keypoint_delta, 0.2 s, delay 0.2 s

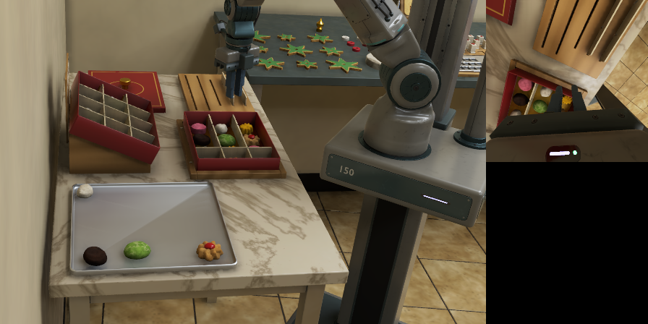R 45 681 1652, 1 100 0, 75 0 67, 18. Base. Camera 755, 5 47 88, 100 -10 0

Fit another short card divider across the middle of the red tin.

R494500561493500510506501491 B500500500
